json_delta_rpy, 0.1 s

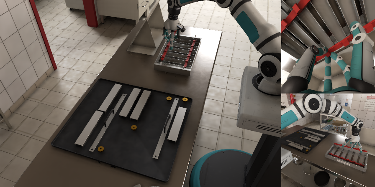R 606 -434 88, 7 0 -100, 100 1 7, 11, tips 0 -14 146, 89 -29 145, 9 11 146, -8 11 146, -89 -29 145. Base. Camera 278 907 933, 27 -67 -69, -94 -34 -4

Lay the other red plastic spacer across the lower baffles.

{"arm": {"position": {"x": 0.3, "y": 0.4, "z": -1.7}, "rotation": {"roll": 0.6, "pitch": 0.9, "yaw": -0.2}, "grip": 0.00}}
